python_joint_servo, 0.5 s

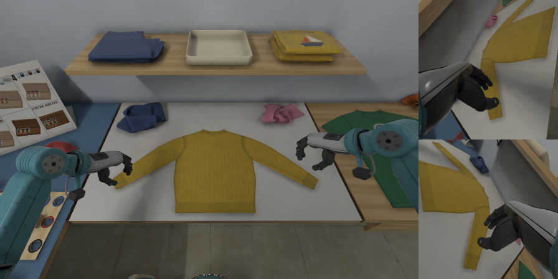R joints 13 42 -5 112 56 -76 -16, 442 -298 163, 0 0 -100, 80 60 0, 33, tips 15 24 124, 21 71 125, 4 72 125. L joints 5 30 -1 111 47 -75 -23, 423 280 105, 0 0 -100, -81 59 0, 32, tips 15 -24 124, 21 -71 125, 4 -72 125. Torso joints 392. Base. Head 0 50. Camera 119 0 644, 65 0 -76, 0 -100 0
right.servo_j([0.229, 0.730, -0.083, 1.956, 0.985, -1.333, -0.287])
right.gripper.move(0.033)
right.move_thumb(0.015, 0.024, 0.124)
right.move_index(0.021, 0.071, 0.125)
right.move_middle(0.004, 0.072, 0.125)
left.servo_j([0.091, 0.532, -0.013, 1.942, 0.821, -1.313, -0.410])
left.gripper.move(0.032)
left.move_thumb(0.015, -0.024, 0.124)
left.move_index(0.021, -0.071, 0.125)
left.move_middle(0.004, -0.072, 0.125)
torso.move(0.392)
base.move(0.000, 0.000, 0.000)
head.move(-0.001, 0.867)

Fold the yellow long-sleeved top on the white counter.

right.servo_j([0.239, 0.807, -0.057, 1.699, 1.263, -1.304, -0.753])
right.gripper.move(0.036)
right.move_thumb(0.015, 0.021, 0.124)
right.move_index(0.021, 0.072, 0.125)
right.move_middle(0.004, 0.073, 0.125)
left.servo_j([0.217, 0.597, -0.060, 1.620, 1.069, -1.269, -0.820])
left.gripper.move(0.036)
left.move_thumb(0.015, -0.022, 0.124)
left.move_index(0.021, -0.072, 0.125)
head.move(-0.001, 0.864)
